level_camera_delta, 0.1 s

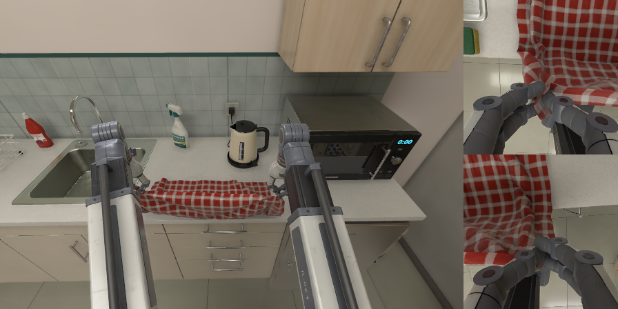R 164 547 467, 0 100 8, 100 0 0, 0, tips 0 -4 146, 12 1 147, -12 8 146. L -327 547 471, 0 100 7, 100 0 1, 0, tips 0 10 145, 12 -4 146, -12 -4 146. Camera 763, 0 63 77, 100 0 0

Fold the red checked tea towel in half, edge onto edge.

R500541507501500500500t500512494i500491495m500492497 L500541508501500500500t500489495i500507496m500507497
